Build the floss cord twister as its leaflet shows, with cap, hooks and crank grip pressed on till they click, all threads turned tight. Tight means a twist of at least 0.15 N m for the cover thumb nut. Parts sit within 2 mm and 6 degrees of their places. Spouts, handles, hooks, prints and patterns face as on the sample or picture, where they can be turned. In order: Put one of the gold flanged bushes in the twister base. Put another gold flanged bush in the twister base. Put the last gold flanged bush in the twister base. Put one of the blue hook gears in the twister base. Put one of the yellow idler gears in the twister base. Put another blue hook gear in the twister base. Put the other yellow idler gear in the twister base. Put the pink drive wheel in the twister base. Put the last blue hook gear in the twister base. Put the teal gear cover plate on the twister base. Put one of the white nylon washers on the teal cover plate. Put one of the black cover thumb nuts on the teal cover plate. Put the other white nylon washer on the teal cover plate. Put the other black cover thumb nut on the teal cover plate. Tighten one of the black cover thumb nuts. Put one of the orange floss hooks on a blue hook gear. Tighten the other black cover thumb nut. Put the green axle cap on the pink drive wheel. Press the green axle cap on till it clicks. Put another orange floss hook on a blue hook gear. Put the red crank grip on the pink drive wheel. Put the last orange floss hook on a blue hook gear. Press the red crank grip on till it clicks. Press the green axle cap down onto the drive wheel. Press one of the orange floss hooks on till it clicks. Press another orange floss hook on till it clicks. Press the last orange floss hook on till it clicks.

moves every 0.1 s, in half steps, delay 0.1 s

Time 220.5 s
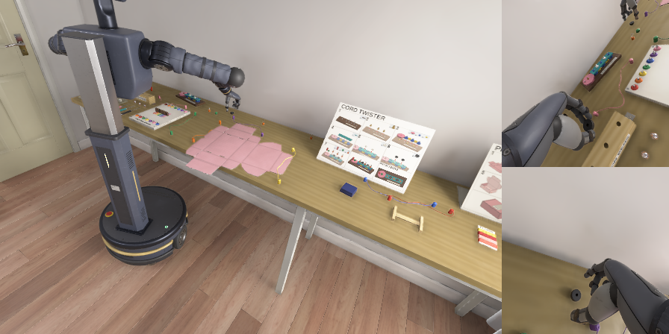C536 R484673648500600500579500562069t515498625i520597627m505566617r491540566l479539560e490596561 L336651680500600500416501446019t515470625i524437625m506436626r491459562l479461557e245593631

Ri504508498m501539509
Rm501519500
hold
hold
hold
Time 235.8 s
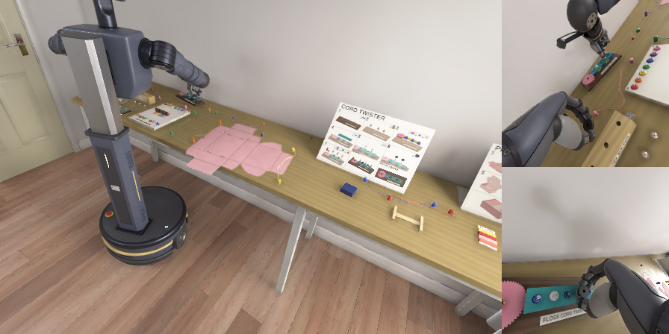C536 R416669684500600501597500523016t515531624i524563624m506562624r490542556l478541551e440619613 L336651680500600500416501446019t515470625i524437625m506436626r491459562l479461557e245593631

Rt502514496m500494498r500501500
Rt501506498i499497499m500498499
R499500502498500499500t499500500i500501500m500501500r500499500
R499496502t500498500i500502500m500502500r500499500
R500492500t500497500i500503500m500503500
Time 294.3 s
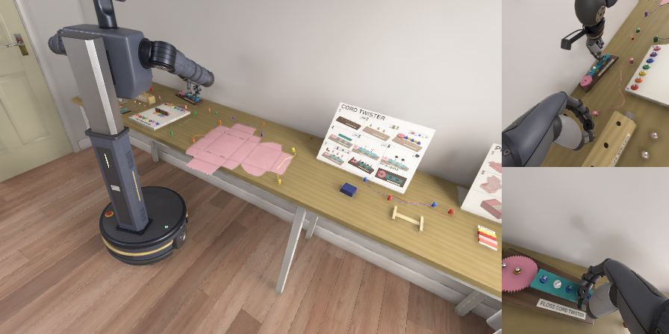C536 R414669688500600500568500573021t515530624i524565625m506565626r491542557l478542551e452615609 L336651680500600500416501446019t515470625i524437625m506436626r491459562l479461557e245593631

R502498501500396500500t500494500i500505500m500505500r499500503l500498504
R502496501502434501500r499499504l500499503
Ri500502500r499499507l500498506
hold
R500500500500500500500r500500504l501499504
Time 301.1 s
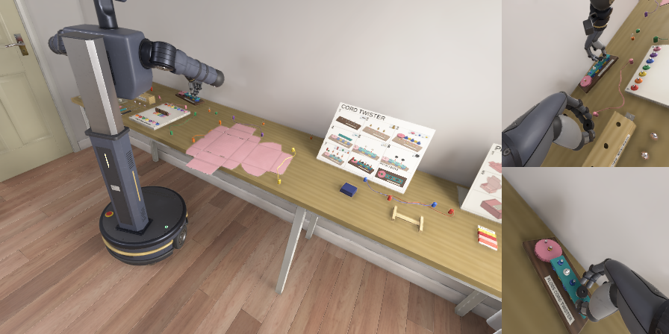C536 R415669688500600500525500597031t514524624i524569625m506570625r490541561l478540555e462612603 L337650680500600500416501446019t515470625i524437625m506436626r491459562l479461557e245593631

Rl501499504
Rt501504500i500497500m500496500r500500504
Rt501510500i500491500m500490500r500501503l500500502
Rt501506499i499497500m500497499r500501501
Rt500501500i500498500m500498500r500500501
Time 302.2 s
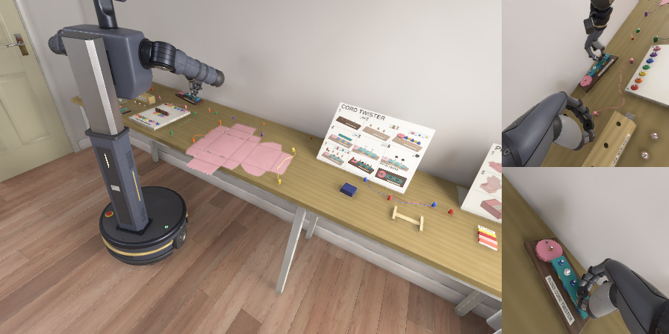C536 R415669688500600500526500597016t515532624i524562625m506563625r490540563l479539557e462612603 L336651680500600500416501446019t515470625i524437625m506436626r491459562l479461557e245593631

R498508499498556499500l500500498
R498508499498570499500r500500497l500500498
R498508499500574500500
R500508500500574500500r500501497l500501498
R500508500498568499500e439510533
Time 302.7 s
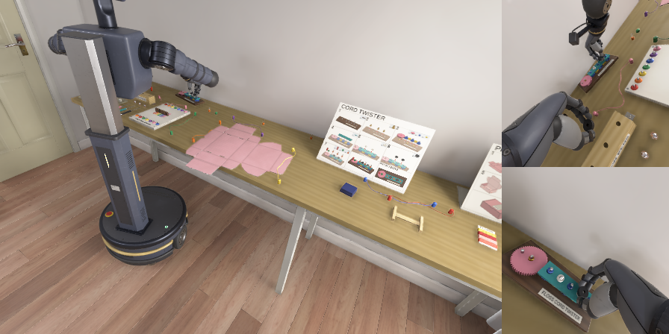C536 R414669688499600501571500570016t514532624i524561625m507563625r490540559l479540554e449616610 L336651680500600500416501446019t515470625i524437625m506436626r491459562l479461557e245593631

R500508500498544499500
Rr499501499l500501498
hold
hold
R500504500t503514496i499494498m499493498l501500500
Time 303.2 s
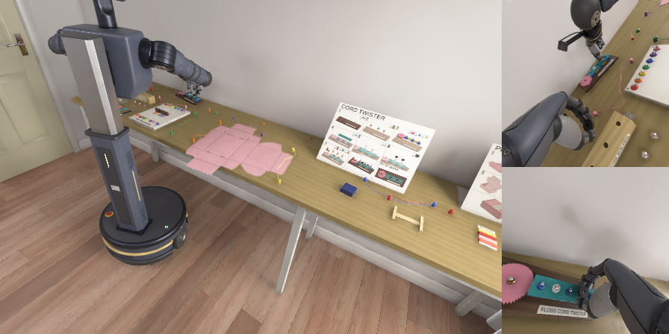C536 R414669688500600501587500549016t513531624i524561625m507563625r490541557l478541551e444616613 L336650680500600500416501446019t515470625i524437625m506436626r491459562l479461557e245593631

R501502498498494499500t499500500i500499500m500499500r501500500l500499501
R499500497498456499500t500499500i500502500m500501500
R500500496499414502500t500497500i500503500m500503500
R500500496499394502500t500497500i500504500m500503500e588476452
R503498499500398500500t501494500i500505500m500505500r500499502l501500502
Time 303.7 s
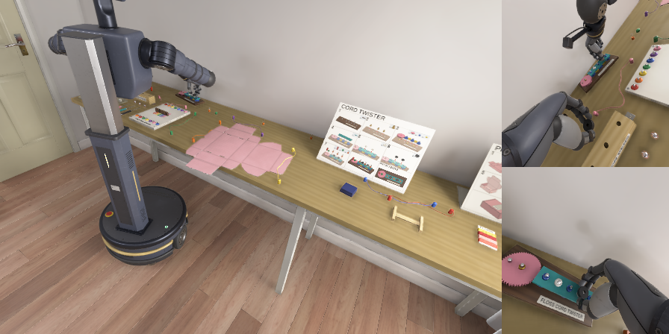C536 R414669688500600499560500580022t513529624i524565625m507566625r491541557l478540552e456614607 L336651680500600500416501446019t515470625i524437625m506436626r491459562l479461557e245593631

R501496503502434501500i500505500l501498503
R499498502t501497500i500503500r499499506l501499505
Rt501499500r499500504
R500500500500500500500r500500503l500500503
Rt501504500i500496500m500495500r500500504l500500503
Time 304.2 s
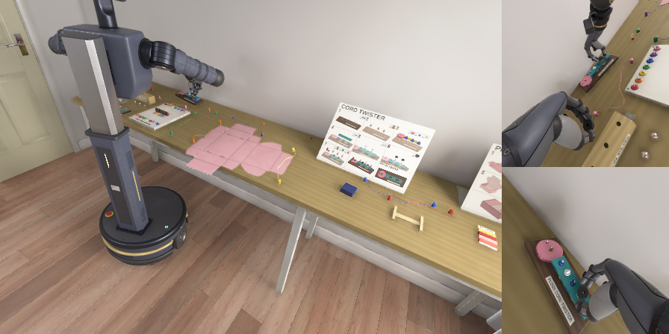C536 R414669688500600500525500597031t514524624i524570625m507570625r490540562l479539557e462611603 L336651680500600500416501446019t515470625i524437625m506436626r491459562l479461557e245593631

Rt501508500i500492500m500492500
Rt501507499i499497499m500496499r500500502l500500501
R500500500t500501500i500497500m500497500r500500501l500500501
Rt500502499i500498499m500497499
Rt501513496i499492498m499492497r500501498l501501498
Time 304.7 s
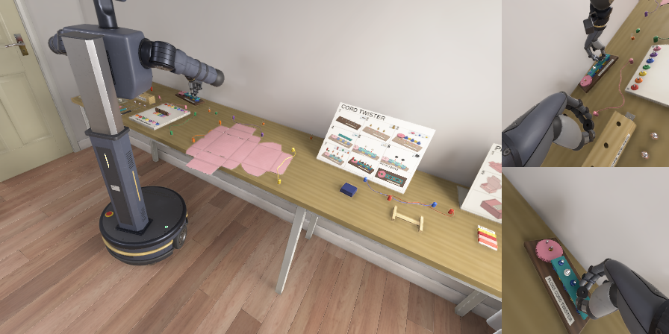C536 R415669688500600500525500597019t515530624i524563625m507564625r490540565l479539559e462611603 L336651680500600500416501446019t515470625i524437625m506436626r491459562l479461557e245593631

Rt502519494i498490497m499490496r500500497
Rt501515496i499493498m499492497
R500500500500504500500t501517495i499492498m500492497r500500497l501500497
R501504498500530500500r500500497
R499508497500556500500t501518495m500491497e462518522
R498508499500570500500t502519494i498491497r500500497l500500498e450518531
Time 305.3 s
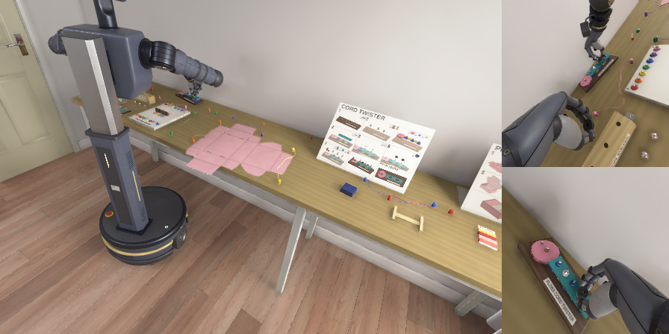C536 R415669688500600500544500590016t515531624i524562625m506563625r491540561l479540555e458613605 L336650680500600500416501446019t515470625i524437625m506436626r491459562l479461557e245593631

R498508499498574499500t502521493i498489497m499489496l500500498e441518533
R500508500498574499500t503523491i498488496m499487494r500501497l500500498e436516534
R500508500498568499500t503525490l500501498
R500508500498544499500
Ri498488496r499501499
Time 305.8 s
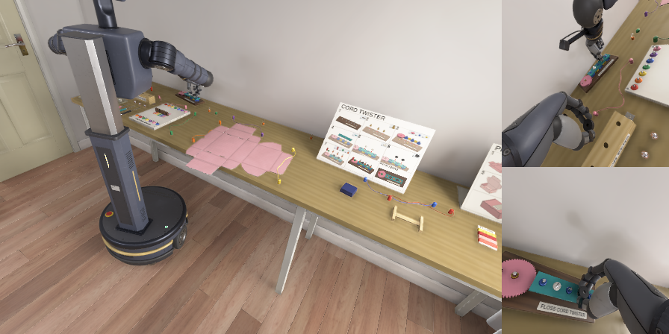C536 R414669688500600500586500550015t514532623i524561625m505563625r491541557l479541552e444617613 L336651680500600500416501446019t515470625i524437625m506436626r491459562l479461557e245593631

R501506498
Rt504524491r499501499l500501499
Rt503518494i498491497m500490496r500501499
R501504498t501506498i499497499m500497499r501500500
R501502498500492500500t500499500i500501500m500501500r500499501l500499501
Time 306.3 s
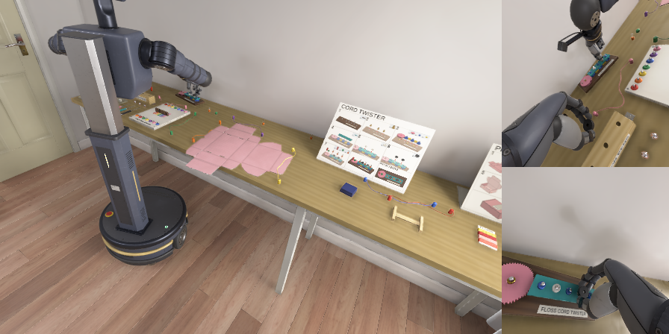C536 R414669688500600500587500549016t514532624i524562625m505563625r490542556l478542551e444617613 L336650680500600500416501446019t515470625i524437625m506436626r491459562l479461557e245593631

R501500498500456500500t500498500i500502500m500502500l500499501
R500498496499416502500t500497500i500503500m500503500
R501498496499394502500t500496500i500504500m500504500e588474454
R503498499500396500500t500495500i500505500m500505500r500500502l501499502
R502498501502434501500i500504500m501503500r500501505l501498503
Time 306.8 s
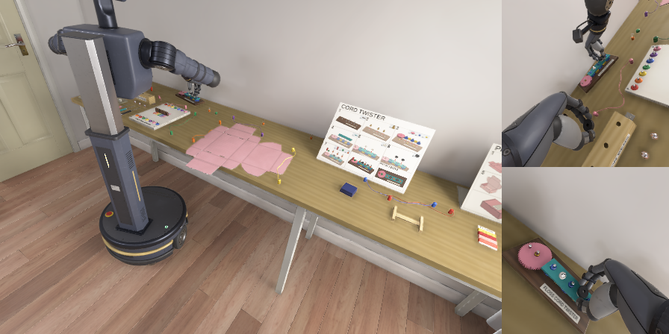C536 R415669688501600499536500593026t514527624i524567625m505568625r490541558l478540553e460612605 L337650680500600500416501446019t515470625i524437625m506436626r491459562l479461557e245593631

R499498502r500500506l501499505
Rt501499501r500500503
R500500500500500500500r500500502l500500503
Rt501503500i500496500m500496500r500499503l500500503
R500500500t500505500i500490500m500490500
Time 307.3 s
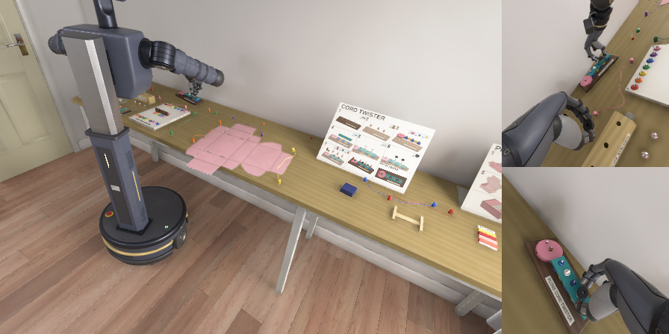C536 R415669688500600500525500597030t515525624i524569625m506569625r490541564l479539558e462612603 L336650680500600500416501446019t515470625i524437625m506436626r491459562l479461557e245593631

Rt500505500i500493500m500496500
R499500502t500504500i500495500m500495500r500500501
Rt500501500i499500500m500501500
Rt501509497i499495498m500494498r500501499l500500499
Rt502520494i498490497m500490496r500500497l501500497
Rt503527490i498486495m499486494
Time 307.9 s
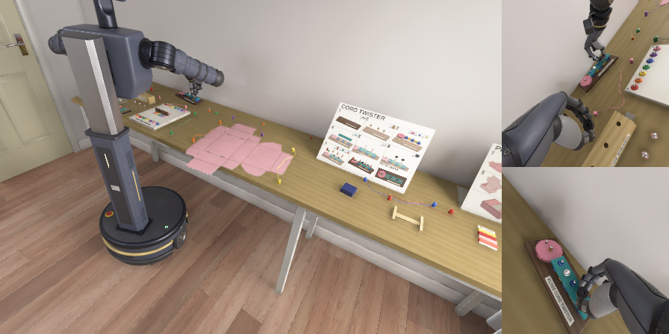C536 R415669688500600500525500597017t515530624i524562625m506562625r490540565l479539559e462612603 L336650680500600500416501446019t515470625i524437625m506436626r491459562l479461557e245593631

R500500500500504500500r500500497
R498504499500528500500t502527490i498486495m499487494r500500497l501500497
R499508497500556500500t502526490e464516523
R498508499500570500500r500500497e450518531
R498508499498574499500r500500497l500500498e441518533
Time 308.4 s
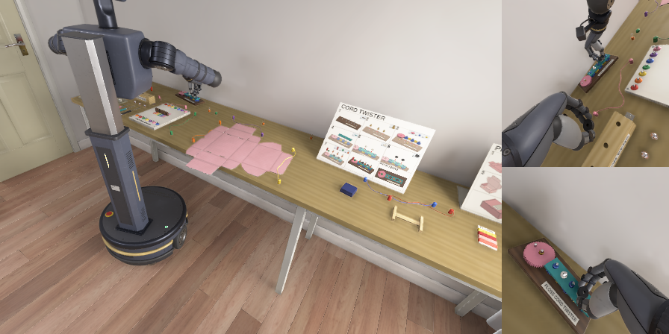C536 R414669688500600501556500583015t514531624i524560625m505562625r490540561l479539555e455614607 L336650680500600500416501446019t515470625i524437625m506436626r491459562l479461557e245593631

R500506500498574499500e436516534
R500506500498568499500m500486494r500501497l500500498
R500506500500544500500
hold
Rt505526490r499501499l500501499
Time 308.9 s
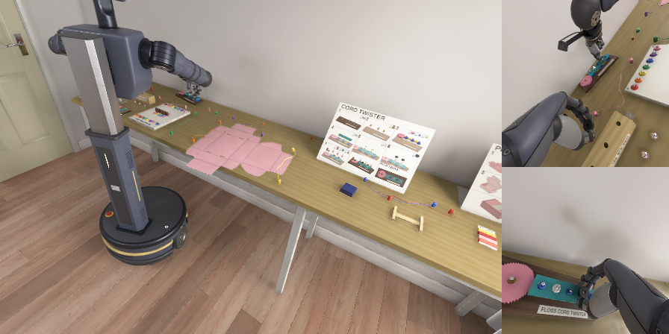C536 R414669689500600501587500549015t514531624i524560625m505562625r491541557l479539552e444617613 L336651680500600500416501446019t515470625i524437625m506436626r491459562l479461557e245593631

hold
Rt503519494i498490497m500490496
R501504498t500507498i499497499m500496499r501500500
R501502498498494499500t499499500i500501500m500501500l500499501
R499500497498456499500t499498500i500502500m500502500
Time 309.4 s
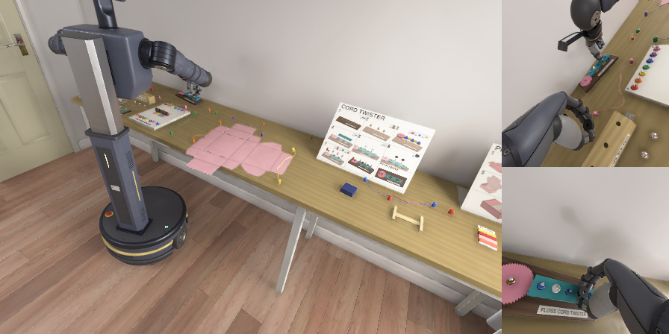C536 R415669688500600500586500551017t514530624i525561625m505563625r491541557l479540552e444617613 L336651680500600500416501446019t515470625i524437625m506436626r491459562l479461557e245593631

R498498495499414502500t499497500i500503500m500503500e576482462
R501498496499394502500t500496500i500504500m500504500
R503498499500398500500t501495500i499507500m501506500r499499504l500500503
R502498501502434501500m501504500
Rr499501505
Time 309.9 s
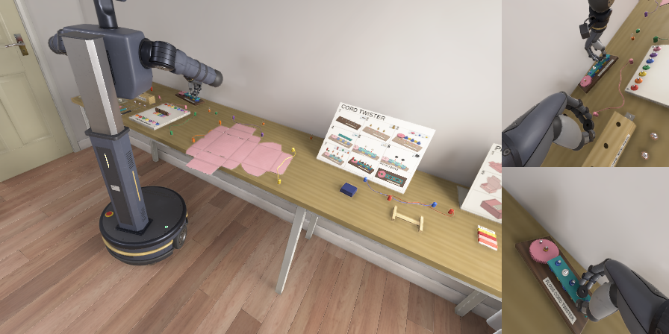C536 R415669688501600500527500596030t514525624i524569625m506570625r490540560l478539555e461612603 L337650680500600500416501446019t515470625i524437625m506436626r491459562l479461557e245593631

Ri500501500r500500505l501500502
hold
R502500501500500500500t500504501i500496500m500496500r500499504l501500504
Rt500510501i500490500m500495500
Ri500495500m500495500
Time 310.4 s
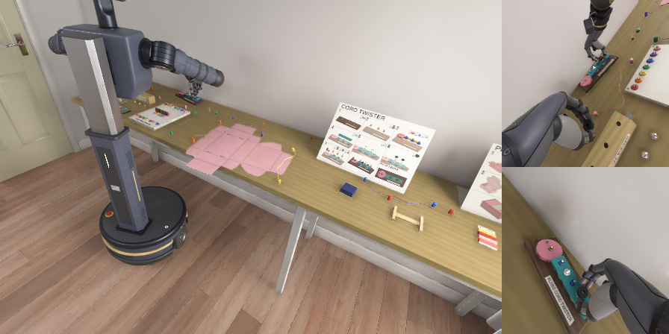C536 R415669688500600500525500597025t515527625i524566625m506567625r490540566l479539559e462612603 L336650680500600500416501446019t515470625i524437625m506436626r491459562l479461557e245593631

Rt500505500i500495500m500495500
Rt501500499i499499500m500495500
Rt501508498i499496499m500498499
Rt502519494i498492497m500494497r500500498l500500498
R498500499t503529490i498488496m500491495r500500497
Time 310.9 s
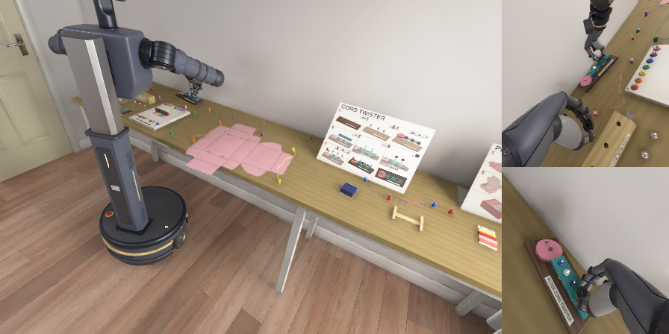C536 R415669688500600500525500597018t515530625i524563625m506563625r490540566l479539559e462612603 L336651680500600500416501446019t515470625i524437625m506436626r491459562l479461557e245593631

R498500499500504500500t503532487i498486495m500489494l501500497
R498504499500530500500t503530488m499488495r500500497e482506513
R498508499500556500500r500500497l501501498
R499508502500570500500m499487495l500500498
R499506502498574499500t506528489r500500497l500500498
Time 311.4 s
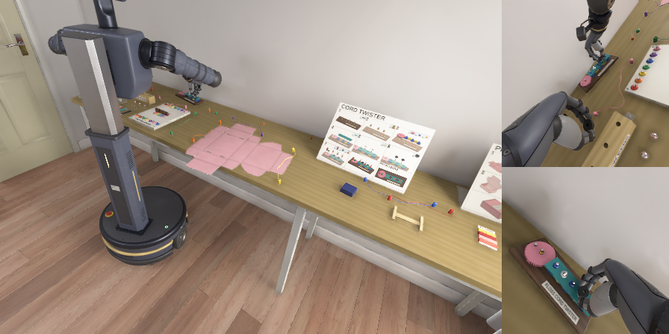C536 R414669688500600500556500583015t511533624i524562625m505563625r490540562l479540555e455615607 L336650680500600500416501446019t515470625i524437625m506436626r491459562l479461557e245593631

R502506501498574499500t507527490m500488495l500500498e438514535
R502506501500568500500
R502506501500544500500t508525490i498488496r500501497l500501498
R500506500498518499500i498489496m500489495l500501498
Rt508524491
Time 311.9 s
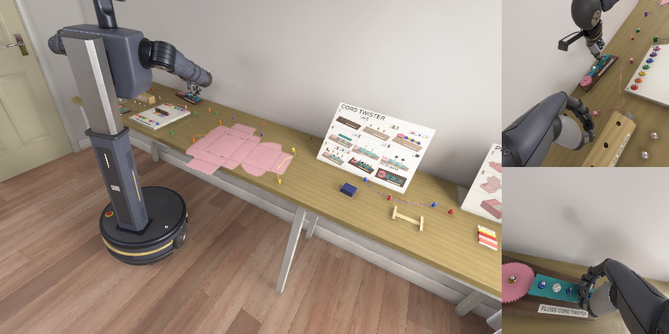C536 R414669688500600500587500549015t512533624i524562625m506563625r490540558l479541552e444617613 L336650680500600500416501446019t515470625i524437625m506436626r491459562l479461557e245593631

Rr500501499l500501499
Rt505518494i498491497m500492497
R502504501t501506498i499497499m500497499
R502500501500492500500t499499500i500501500m500501500r500499500l500499501
R501498498500454500500t499498500i500502500m500502500
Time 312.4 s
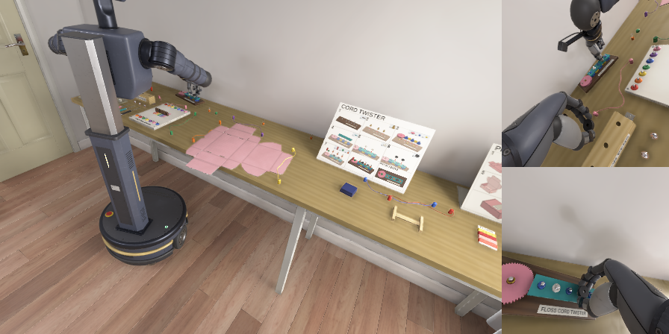C536 R414669688500600500586500551018t513531624i524563625m506564625r490541557l478541552e444617613 L336651680500600500416501446019t515470625i524437625m506436626r491459562l479461557e245593631

R499498497500414500500t500498500i500503500m500504500e576482462
R501498496500394500500t500497500i500504500m500504500
R504498500500398500500t501493500i500505500m500506500r500500502l500500502
R504498501500436500500t502495500m500503500r500501505
R499498502501476503500m501501500r500500505l501499505
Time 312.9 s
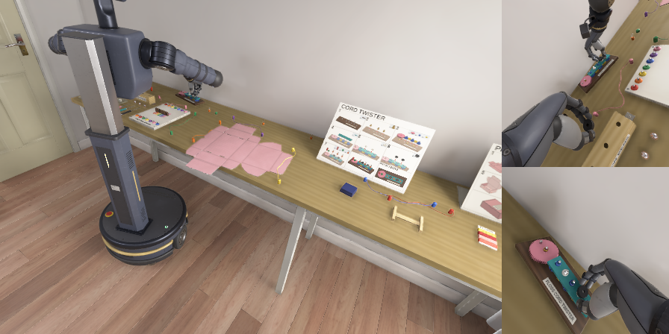C536 R415669688501600500527500596030t513525624i524569625m506571625r491540559l478540554e461612603 L337650680500600500416501446019t515470625i524437625m506436626r491459562l479461557e245593631

Ri499501500
R500500500500500500500t501500500r500500502l500500503
Rt501505500i499496500m500497500r499500504l500500503
Ri500490500m500490500
Rt500505500
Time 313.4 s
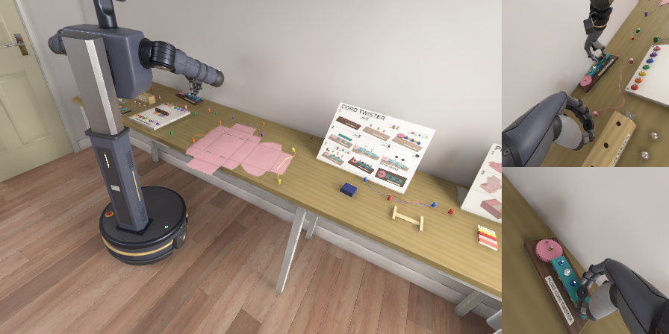C536 R415669688500600500525500597024t515527624i524566625m507567625r490540565l478539559e462612603 L336650680500600500416501446019t515470625i524437625m506436626r491459562l479461557e245593631

Rt500504500i500495500m500496500r500500501
R498500499t500501500i500499500
Rt501512497i499495498m499496498r500500499l501500499
Rt502522493i498490497m499490496r500500497l501500497
Rt502520493i498490496
R500500500500504500500i498489497m500490496r500500497
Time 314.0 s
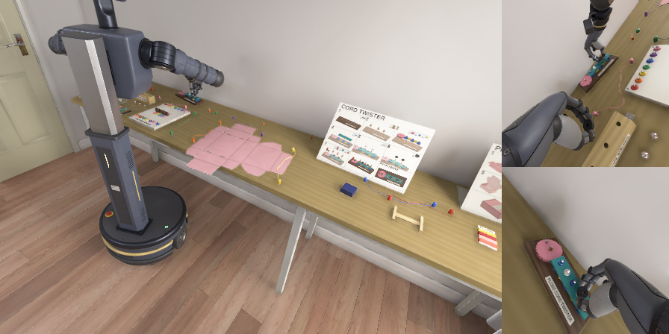C536 R415669688500600500525500597017t515531624i524562625m506563625r490540564l479539558e462612603 L336651680500600500416501446019t515470625i524437625m506436626r491459562l479461557e245593631

R500504500500530500500m500490496r500500497l501500498e482504513
R500508500500556500500l501500498
R498508499500570500500t502520493i498489496m500489496r500500497l500500498
R498508499498574499500t503523492i498488495m500488495r500500497l500500498
R498508499498574499500t504525491i498487495m499487495l500500498
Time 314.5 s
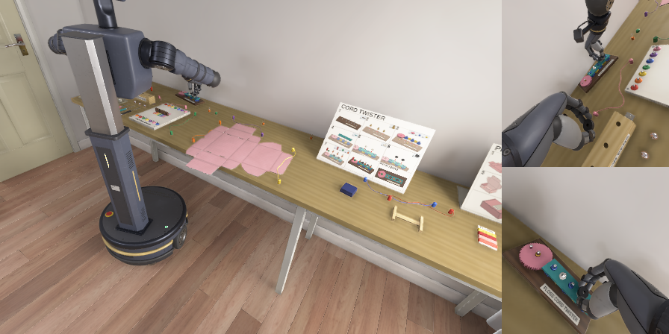C536 R414669688500600501561500579016t514531624i524561625m506563625r490540560l479540555e452616609 L336650680500600500416501446019t515470625i524437625m506436626r491459562l479461557e245593631

R500506500498568499500t505527490i498487495m499486494r500501497l500501498e441510532
R499506497500544500500t506527490l500501498
Rt507526490
hold
Rr500501499l500501499
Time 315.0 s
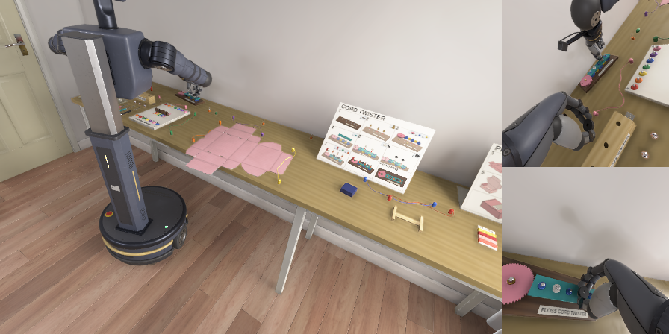C536 R414669689500600501587500549015t513532624i525560625m506562625r490541557l478541552e444617613 L336651680500600500416501446019t515470625i524437625m506436626r491459562l479461557e245593631

hold
hold
Rr499502499
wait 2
R500504500t504520493i497489496m500489495
R500500500497492501500t502508498i499496499m500496499
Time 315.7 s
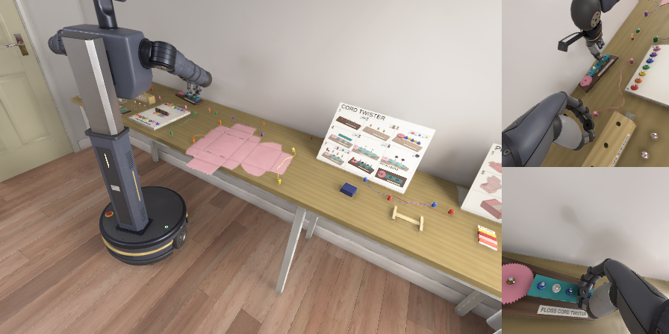C536 R414669688500600501587500549015t514532624i525560625m506562625r490543556l478542551e444617613 L336650680500600500416501446019t515470625i524437625m506436626r491459562l479461557e245593631

R500498500497456501500t500499500i500501500m500501500r500499500
R499498497500416500500t500498500i500502500m500502500e573484463
R501498496500394500500t500498500i500503500m500503500
R503498499500398500500t499497500i500504500m500504500
R502498501502434501500t500495500i499507500m500505500r500499504l500500502
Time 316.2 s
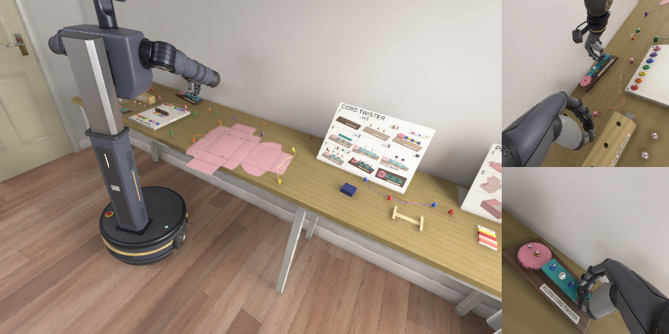C536 R415669688501600499536501593022t515528624i525564625m506566625r490542556l478542551e459613605 L337650680500600500416501446019t515470625i524437625m506436626r491459562l479461557e245593631

Rl500499503
Ri499504500r500499507l501497504
Rr500499505l501498505
Rt500504500i500496500m501496500r500499506l501499506
Rt500507500i500490500m501490500r500500504
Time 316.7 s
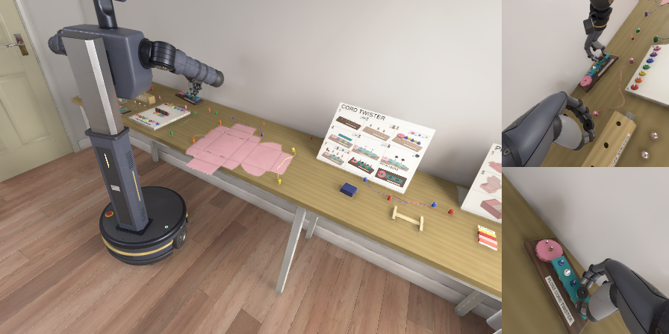C536 R415669688500600500525500597030t515525624i524569625m506569625r490540564l479539557e462612603 L336651680500600500416501446019t515470625i524437625m506436626r491459562l479461557e245593631

R500500500t501503500i499498500m500498500r500500502l500500502
Rt501514496i499493498m499494497r500501498l500500499
Rt503527490i498489495m499489494r500500497l501500497
Rt504534485i498484494m499484493r500500497
R499500502500502500500t504532486r500500497l501501497
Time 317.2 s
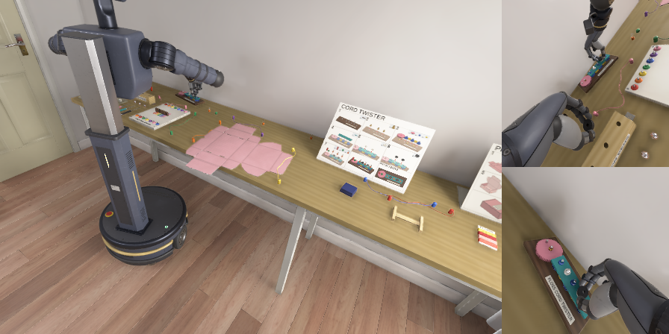C536 R415669688500600500525500597016t515532623i524563624m506563624r490540563l479539557e462612603 L336650680500600500416501446019t515470625i524437625m506436626r491459562l479461557e245593631

R499504502500522500500r500500497e485502512
R498510499500544500500t505531486i497485495l500500498
R498510499500556500500r500500497l500500498
R497508501500558500500l500500498
R499510502498558499500
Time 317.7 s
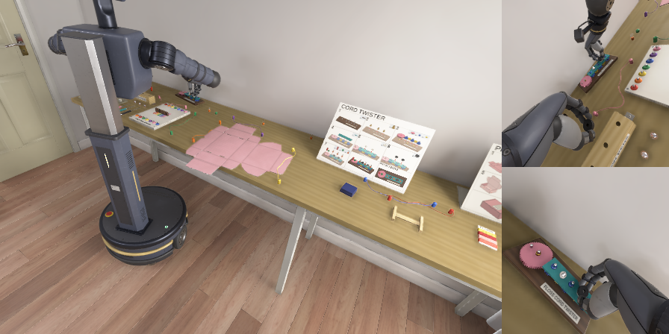C536 R414669688500600501558499581015t513533623i524563624m505563624r490540559l479540554e454615607 L336650680500600500416501446019t515470625i524437625m506436626r491459562l479461557e245593631

R500510500498554499500r500501498l500501498e453510528
R500508500498534499500
R500508500498514499500
Rt508531486r500501498l500501499
hold
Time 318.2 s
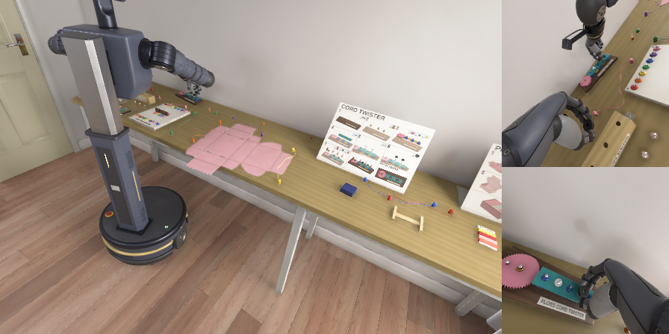C536 R414669689500600500577500564015t513533623i524562624m505563624r490541557l478541552e448616611 L336650680500600500416501446019t515470625i524437625m506436626r491459562l479461557e245593631

hold
Ri497484494r500502499l500500499
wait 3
R501504498t503525490i498488496m501488495
R501500498t501510497i499495498m500495498
R501500498t500499500i500501500m500501500
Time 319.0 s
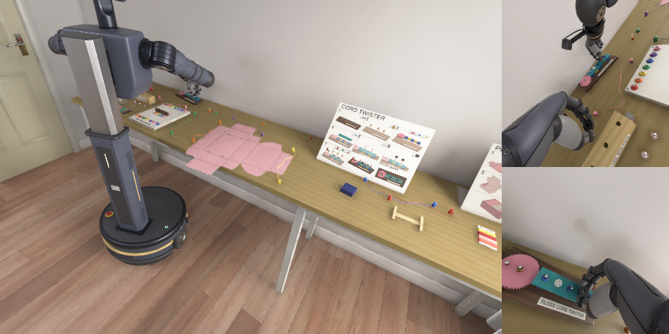C536 R414669689500600500577500564016t515532623i523563625m505563624r490543555l478542551e448616611 L336651680500600500416501446019t515470625i524437625m506436626r491459562l479461557e245593631

R501500498t500498500i500502500m499502500
Rt500497500i500503500m500503500
Rt500497500i500503500m500503500
R500500500t500497500i500503500m500503500
R502498501t500497500m500501500l500500501
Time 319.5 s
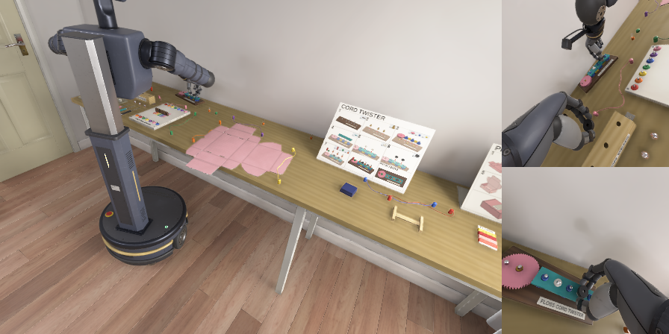C536 R414669688500600500577500564024t515528623i523567625m505567624r490543555l478542551e448616611 L336650680500600500416501446019t515470625i524437625m506436626r491459562l479461557e245593631

R501498503500494500500t500497500m501501500r500499502
R500498500500466500500t500497501m501501501r500498506l501498505
R499498497500434500500i500501501r500498504l501497505
R503500497500418500500m501501501r500498507l501498506e565478462
R504500500501420503500m501501500l500500503
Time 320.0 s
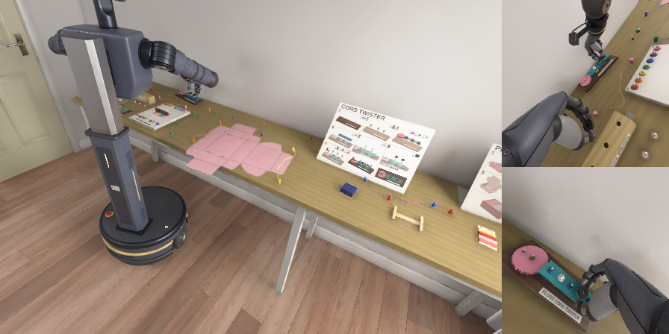C536 R415669688501600500547500589030t515524624i523569626m506569625r490541561l478539556e457614606 L336650680500600500416501446019t515470625i524437625m506436626r491459562l479461557e245593631

R502498501501448503500r500499505l500501503
Rl500500502
R497498501500496500500
hold
hold
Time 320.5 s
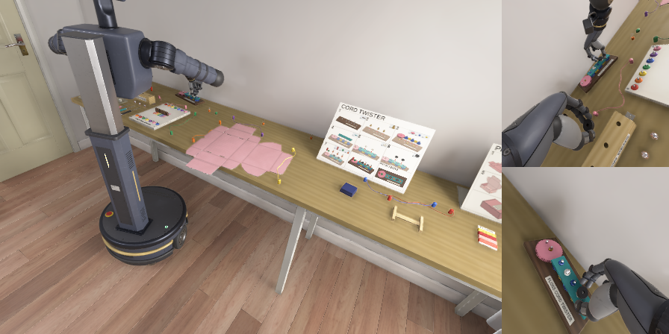C536 R415669689500600500525500597031t515524624i523569626m506570625r490540566l478539559e462612603 L336651680500600500416501446019t515470625i524437625m506436626r491459562l479461557e245593631

Rt500504500i500495500m500496500
Rt500505500i500494500m500490500
Rt500505500i500494500m500495500
Rt500505500i500494500m500495500
R500500500t500500499i500498500m500499500
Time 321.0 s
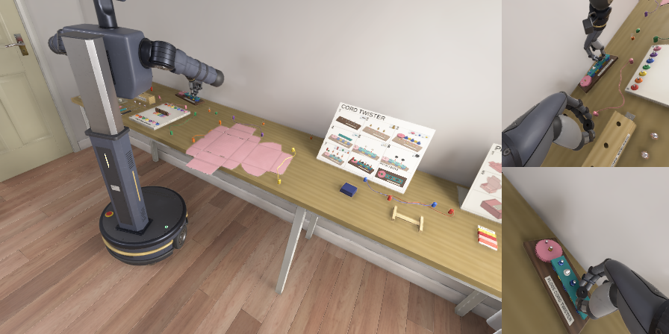C536 R415669689500600500525500597020t515529625i524563626m507564626r490540566l478539559e462612603 L336651680500600500416501446019t515470625i524437625m506436626r491459562l479461557e245593631

Rt501513496i499493497m499492497r500500499l501500499
Rt503526490i498487495m499486494r500500497l501500497
Rt504535485i497483493m499482491
R500500500500504500500r500500497
R500506500500524500500t505534485i497483493r500500497l501501498
R500510500500544500500m499483492l501501498
